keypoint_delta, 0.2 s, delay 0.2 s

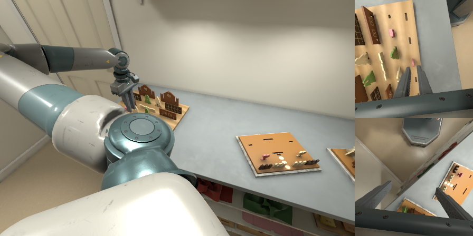R 521 305 88, 0 100 0, -36 0 93, 128. L -242 484 591, -1 100 0, -45 -1 -89, 18. Base. Head 69 43. Camera 605, 0 68 73, 100 0 0

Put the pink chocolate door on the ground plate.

R500500500500500500500499500 L502529501499499500499499500 B500500500
